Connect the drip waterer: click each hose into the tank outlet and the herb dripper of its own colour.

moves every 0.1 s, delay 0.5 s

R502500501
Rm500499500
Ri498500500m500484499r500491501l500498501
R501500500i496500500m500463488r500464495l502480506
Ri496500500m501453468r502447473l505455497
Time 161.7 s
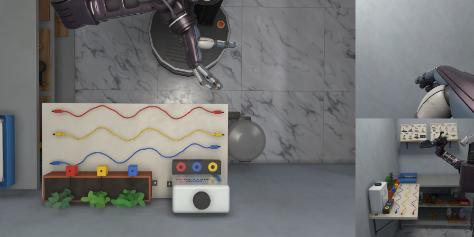C592 R528661274593519467467495406081t513490603i518589604m503590605r489590602l476588586e436684314

Ri497500500m502465463r502458456l506449473
Rm501485474r502481463l503469461
Rl502490471
Rm500499495
Rm500500496r500500496l501500495
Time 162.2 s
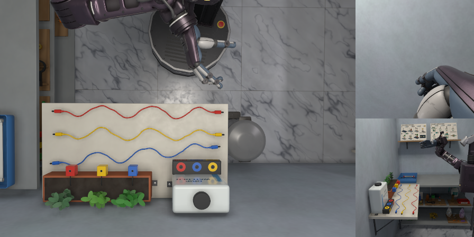C592 R528661274593518467467495406073t513490603i515589604m503561599r489564601l478575591e436685314

Rr500500498l500500498 B504502504
Rr500500498l500500498 B515508515
Rl500500499 B529516528
B540523538
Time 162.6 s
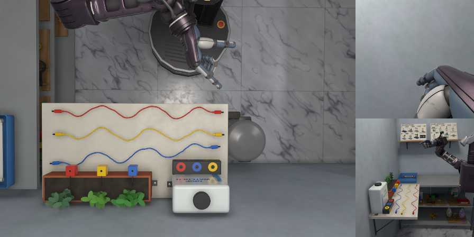C592 R528661274593518467467495406061t513489603i513589604m505537566r491533559l482532554e436685314

B544526543
B543525542
B535520534
B523513522
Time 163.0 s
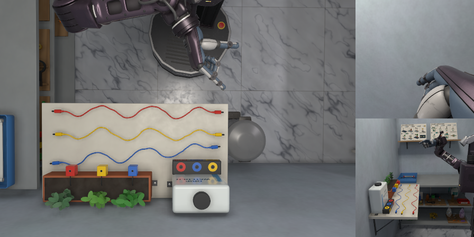C592 R532660272594518470470495405061t513489603i513589604m505537563r491533556l482532551e438685310

hold
hold
hold
hold
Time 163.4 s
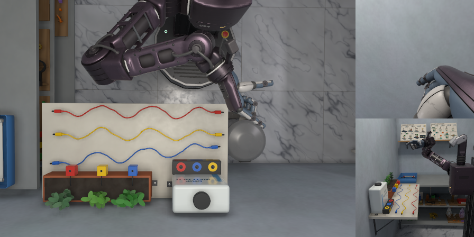C592 R554662250596519482482496402061t513489603i513589604m505537563r491533556l482532551e454684280

hold
hold
hold
hold
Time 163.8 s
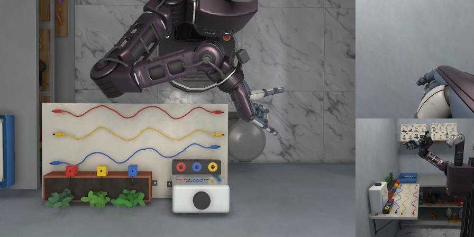C592 R558661249597518484485495401061t513489603i513589604m505537563r491533556l482532551e460684271

hold
hold
R501502500t500501500i500499500
R499511498500500502500t500512501i500489501
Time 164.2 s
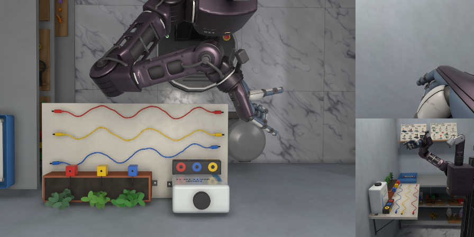C592 R558661248597519484485495401061t513489603i513589604m505537563r491533556l482532551e460685271

R497523495501499505500t500512501i500485501
R494535492501499507500t500514501i500485501
R492544490501499508500t500513500i500487500
R492549489501498509500t500513500i500488500e485523501
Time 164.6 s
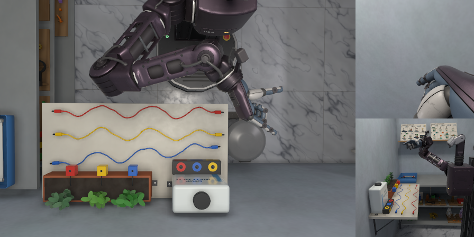C592 R558661248597518484485495401061t513489603i513589604m505537563r491533556l482532551e459685271

R492550489501498510500t500512500i500488500e485522502
R492550490501499510500t500510500i500495500e487522502
R492550492501499510500i500495500e488523502
R492550495502499510500t500501499i500495499m500500499r500501499l500500499e489521503
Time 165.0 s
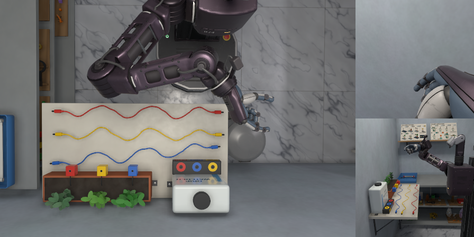C592 R555673245596525485486495401038t513504605i513572605m505537563r491533556l482532551e457689270

R491551498502499510500t500502500i500498500m501500500r500501500e489521504
R491551502501498510500t500504499i500496499r500500499e490521505
R492550505501498510500t500502500i499500500r500500501e492521504
R492550507501499510500t500504499i500495499m500500499r500500499e493520504
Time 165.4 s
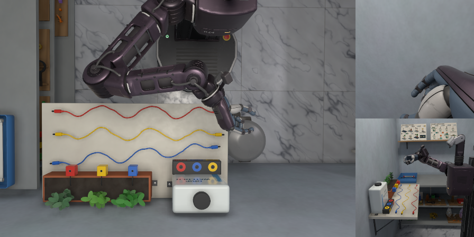C592 R551694241591538488489495401018t513518605i513561605m505537563r491533556l482532551e451699271

R492551507502499510500t500499501i500502501m499500500r500500501e492519505
R492549507502499509500
R492549508501499509500
R492550508501499510500t500499500
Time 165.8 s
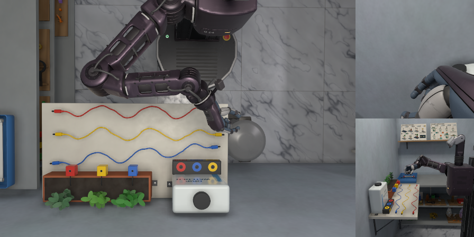C592 R547716240586551490492495400013t513521604i513556605m506536562r492534555l482532550e446708272

R492551507501498510500
R492551507502498510500r500500499e496521506
R492551507502499510500e497519505
R492550507501499510500e499520505
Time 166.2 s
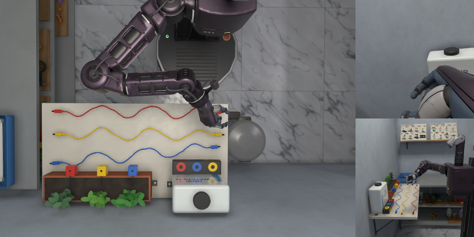C592 R543738243578562493494497400014t513521605i513558606m505536562r492534556l482532550e443717274

R493550507501499509500e500522505
R494547506501499509500e501521504
R495544505501499509500e504519502
R498533503501499507500e505514500
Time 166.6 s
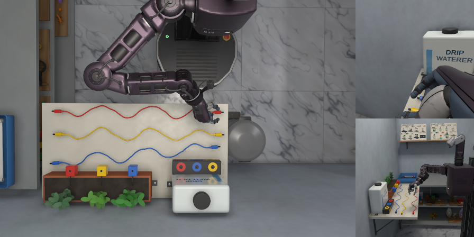C592 R539759246569573496497498400015t513520605i513558606m505536562r492534556l482532550e442727276

R500522501e504509500
R501511500500500502500e502505500
hold
hold
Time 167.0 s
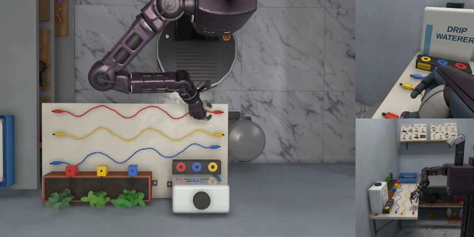C592 R535780249559581498498499400015t513520605i513558606m505536562r492534555l482532550e442736278

hold
hold
hold
R502499501
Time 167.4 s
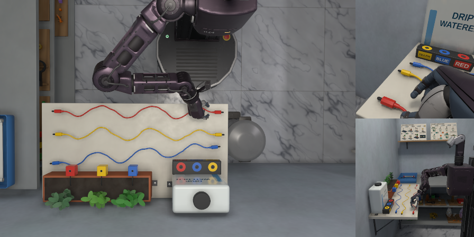C592 R534789249554584499499500400015t513520605i513558606m505536562r492534555l482532550e444741278

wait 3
R508502500
R515505499
R521508498
R523511498
R519513499
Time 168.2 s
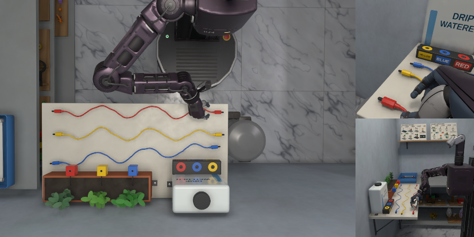C592 R535788249554584499499500400015t513520605i513558606m505536562r492534555l482532550e444741277

R513514499
R507511500e507505497
R504507500
R502504500
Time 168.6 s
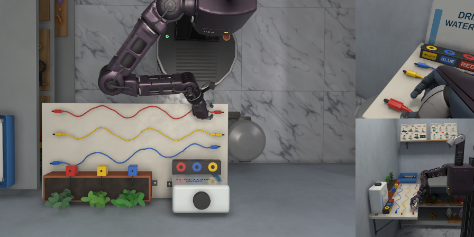C592 R540790248554584499499500400015t513520605i513558606m505536562r492534555l482532550e449744274

hold
R501501501
Rt499500500
hold
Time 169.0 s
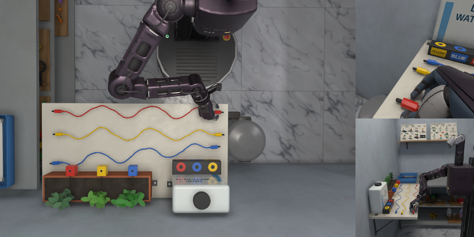C592 R546796248554584499499500400015t513520605i513558606m505536562r492534555l482532550e455749272

Rt499505500i500494500
hold
Rt499505500i500493500
Rt499505500i500493500
Rt499505500i500493500
Rt499505499i501492499
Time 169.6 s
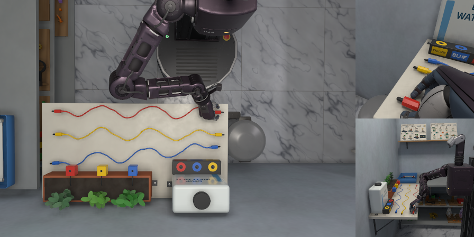C592 R546797248554584499499500400014t513521605i513558606m505536562r492534555l482532550e455749272

Rt500506498i501492497
Rt500511496i502487495m500500498r500500498l501501498
Rt501517494i503484493m501500497
Rr500500497
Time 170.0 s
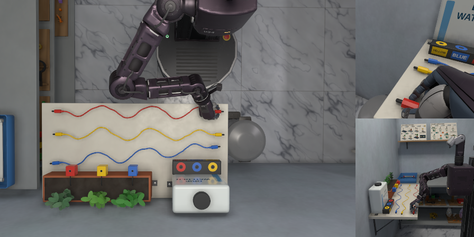C592 R546796248554584499499500400006t513526605i513551606m505536562r492534555l482532550e456749272

Rt500516495m500500497l500500498
Rm500500497r500500498
hold
Rt501515495m500500497r500500498l500501498
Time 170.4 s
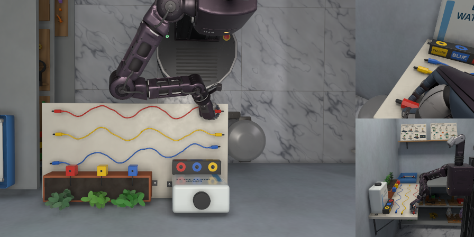C592 R546797248554584499499500400004t514526605i513549606m505537561r492534554l482533548e456749272

hold
R501500500t501518494i501483493m500500498r500500498l500501498
R500495499498498503500t502520493i502482492m500500498r500501498
R499489497496496506500t502518494i502484493l500501498
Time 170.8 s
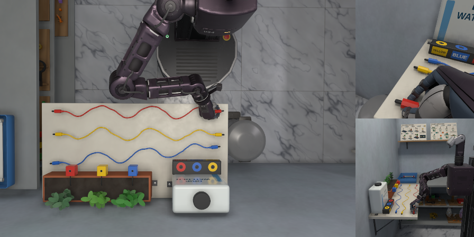C592 R546797248554584499499500400004t514526605i515548606m505537557r492534551l482533546e456749272

R498481495493494510500t501512496i502490496m500501498r500501498
R497477494492492512500t501510497i501492497
R497476492491491514500i499491497r500501499
R496479491491491514500
R494482489490491514500t501509497r500501500e502473491
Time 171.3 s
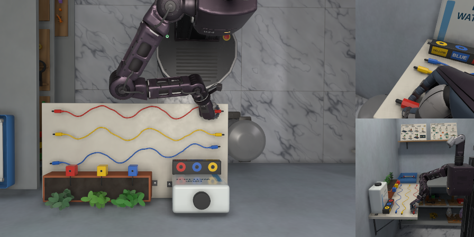C592 R546796248553585499500499400004t513527605i513548606m505537554r492534549l482534544e456748271

R493484487490491513500
R492487486491491513500
R491490485491491513500
R490493483491491514500
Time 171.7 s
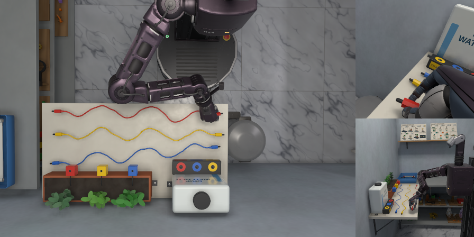C592 R544788245539592494512489401005t514527604i513549606m505538553r492535547l482535543e457740267

R489494482491491514500
R489496482491491513500
R488497481490491513500e499484500
R488497481490492513500e499484501
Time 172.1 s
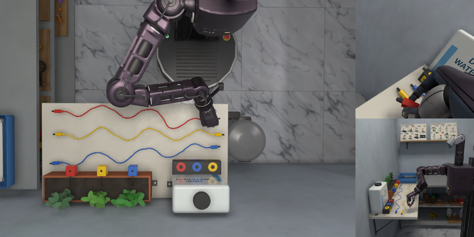C592 R540781239522596485528479406005t514527604i513549606m505538552r492536547l482535543e457730264

R488497481491492513500e498488501
R488497481491491514500
R488498481491491514500
R488498480491491513500
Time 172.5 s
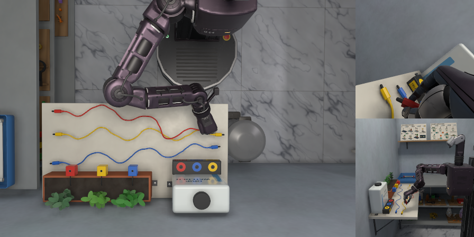C592 R535779231506597474544475414005t514527604i513549606m505538552r492536547l482535543e456723264

R488498481491491513500
R487498481490491513500
R487499481490491514500
R487498481490492513500
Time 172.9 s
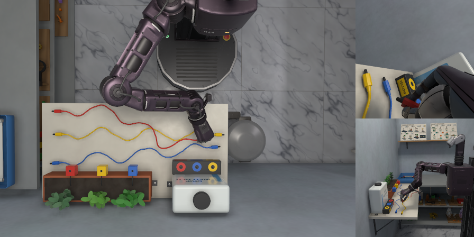C592 R529778222491592461560474424005t514527604i513549606m505538552r492536547l482535543e456718264

R488498481491492513500e501493500
R487500481491491514500
R488500480491491514500
R487501481491491513500e493508504
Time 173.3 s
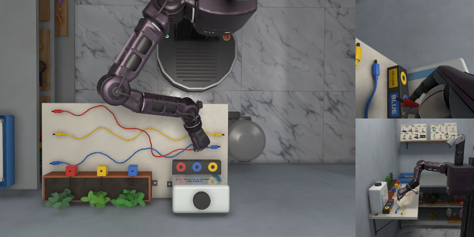C592 R523777213480583447574477437005t514527604i513549606m505538552r492536547l482535543e455715265

R487502481491491513500e493510504
R487505483491492512500t499510497i502489496e498507501
R490508485492493510500t499509498i502490497e499508500
R495509492495496506500
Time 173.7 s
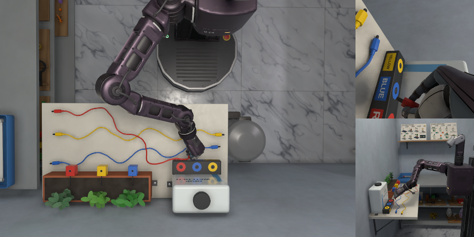C592 R516776204473570434585486449005t514527604i513549606m505538552r492536547l482535543e455713265

R498508498
hold
R501501501
hold
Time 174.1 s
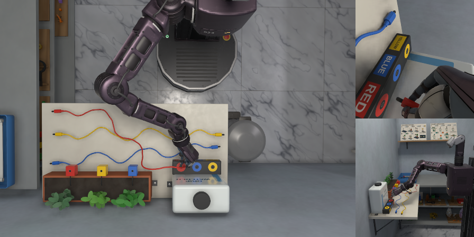C592 R510777195470555422592497462005t514527604i513549606m505538552r492536547l482535543e453715266

hold
hold
R501500500499500500500
R500502500498500500500
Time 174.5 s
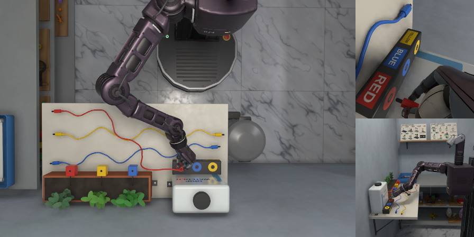C592 R509780193470550419594500465005t514526605i514549606m505538552r492536547l482535543e453719266

R500504501498500500500
R501504501
R501504501
R501504501
R501504501
R501504501
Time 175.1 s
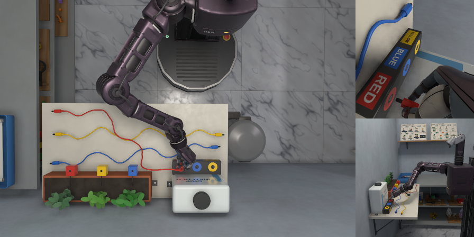C592 R509781193470549418594499465005t514526605i514549606m505538552r492536547l482535543e453720266

hold
R501501501
Rt502512496i501489496
Rt502511496
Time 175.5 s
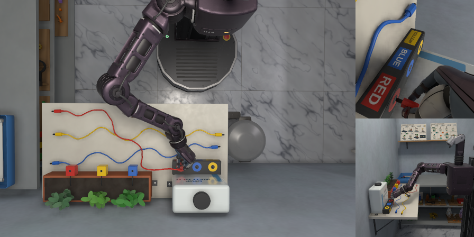C592 R509783193470548418594499465005t514526605i514549606m505538552r492536547l482535543e453722266

Rt503513496i502488496
R500501500t503518494i503483493
R500503500t503521492i504480491
R499505500t503523491i504478490
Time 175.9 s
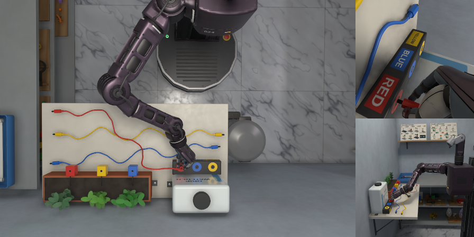C592 R509784193470548418594499465005t513526605i514549606m505538552r492536547l482535543e454723266

R499507500t504524490i505477489
R499507500
hold
R500502500
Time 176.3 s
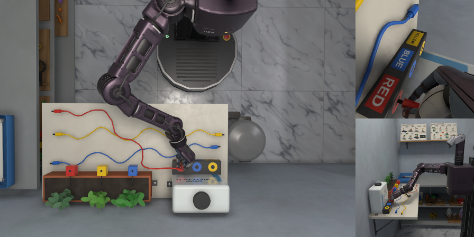C592 R509784193470548418594499465004t513527604i513549606m505538552r492536547l482535543e453723266

R500500500
R500500500
R500500500
hold
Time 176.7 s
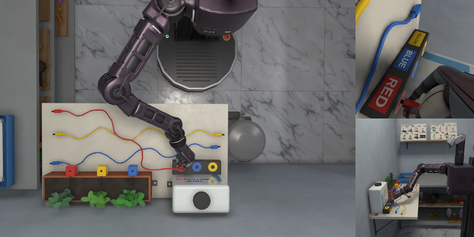C592 R508785193470548417594499466003t512528604i513549606m505538552r492536547l482535543e453724266

hold
R501500500t502512496i502487495
Rt499500500i500499500
Rt500498500i500502500
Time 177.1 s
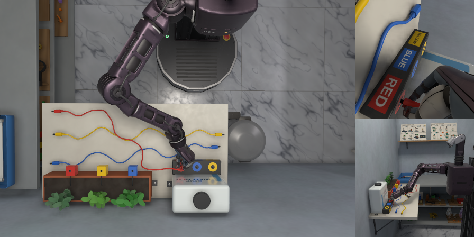C592 R508785193470548418594499466003t513528604i513549606m505538552r492536547l482535543e453724266

Rt500496500i499504500
R501499501t500495499i499507499m500500502r500500501l500500501
Rt500495500m500497504r500499504l501497503
Rt500499500i500503499m500499506r500499503l500499503
Rm500500503r500499505l501498503
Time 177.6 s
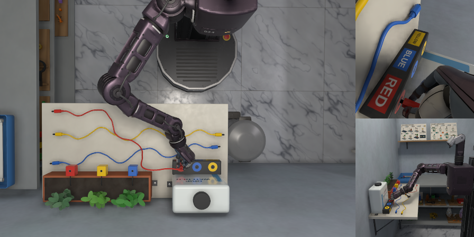C592 R508785193470549418594499465005t513527604i513550606m505538552r492536547l482535543e453724266

Ri500499500m500500502r500499504l500500504
Rm500501503r500499504
R501497501500500502500
R501493501501500505500m500501503l500500501
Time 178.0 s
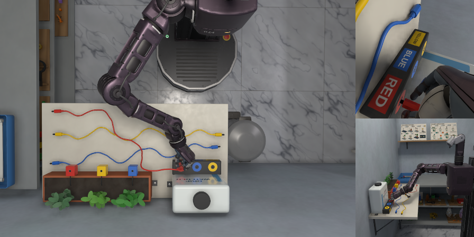C592 R508785193470549418594499465013t513522604i512556605m505537554r492535549l482534544e453724266

R501490501502500507500l500500501
R501488502503500508500m500500502
R502489502503499508500e503487498
R501492502502500506500e499494501
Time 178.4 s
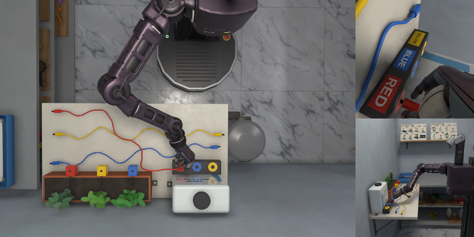C592 R508785193470549418594499465012t513522604i512557605m506536558r492534554l482533548e453724266

R500496502501500503500
hold
R501498500
hold
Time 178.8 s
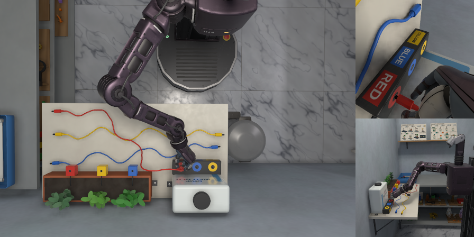C592 R508781193466548419594508466012t513522604i512556605m506537561r492534555l482533550e455717264

hold
Rt500504500i501496500
hold
Rt500504500i500496500
